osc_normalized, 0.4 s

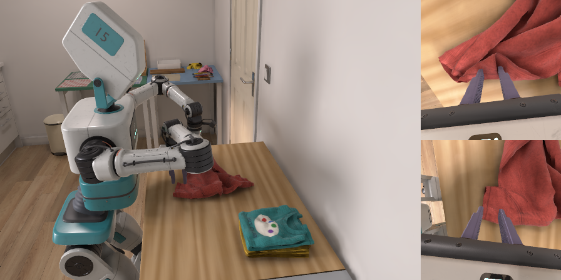R 296 28 68, 4 20 -98, 98 -21 0, 36. L 388 250 37, 2 8 -100, -21 -97 -9, 35. Base. Camera 290 -1136 795, 11 90 -43, 99 -13 -2

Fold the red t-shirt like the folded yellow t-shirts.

[0.000, 0.000, 0.000, 0.000, 0.000, 0.000, 0.43, 0.000, 0.000, 0.000, 0.000, 0.000, 0.000, 0.48, 0.000, 0.000, 0.000]
